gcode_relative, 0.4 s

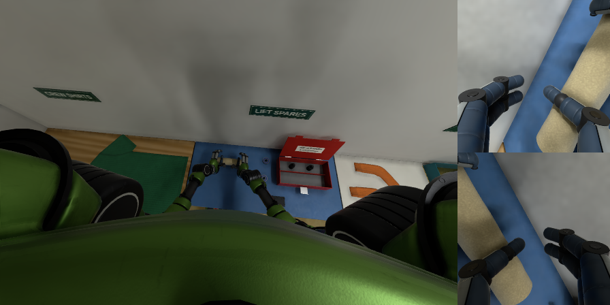R 458 -35 72, 89 16 -42, 45 -40 80, 24, tips 0 -20 145, 12 21 146, -12 21 146. L 463 97 72, 88 -24 -42, -48 -36 -80, 25, tips 0 21 145, 12 -21 147, -12 -21 146. Base. Camera 87 6 1014, 39 4 -92, 10 -100 0

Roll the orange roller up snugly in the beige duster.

T1 G91 G1 X35.1 Y-1.4 Z5.1 A0.0 B0.0 C0.0 S33.1
T1 M100 (thumb) 0.0 -1.0 -0.5
T2 G91 G1 X35.9 Y-0.7 Z4.0 A0.0 B0.0 C0.0 S31.0
T2 M100 (thumb) 0.0 1.6 0.0
